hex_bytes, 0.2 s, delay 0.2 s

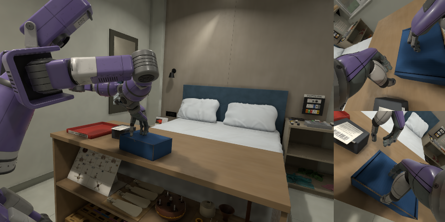R -147 286 996, -6 99 -9, 53 11 84, 68, tips 15 6 125, 21 89 125, 4 89 126, -12 89 122. L -170 258 1152, -8 100 1, -100 -8 -2, 29, tips 15 -25 124, 21 -69 125, 4 -69 126, -13 -69 122. Base. Camera 1192, 1 15 99, 100 -6 0

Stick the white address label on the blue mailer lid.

7DC80F78D8017FA7C84C880080080080080080080080080080080080081388B7ED826814696B0E800800800800800800800800800800800800800800800
